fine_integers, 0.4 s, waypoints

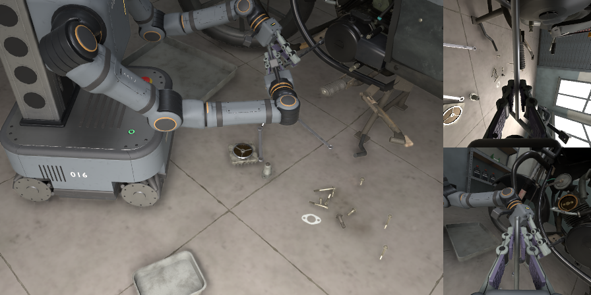R 539 117 359, -16 99 4, 95 15 27, 10. L 610 170 316, 66 -63 -41, 30 -29 91, 9. Camera 441 -1080 1190, -3 70 -72, 100 5 1
53873,11742,35866,-9041,-14209,-13091,997,60997,17000,31563,18691,8000,5217,925

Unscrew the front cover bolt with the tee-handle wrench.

53966,11756,35892,-9136,-14237,-13071,2211,60948,16962,31555,18657,7961,5277,33
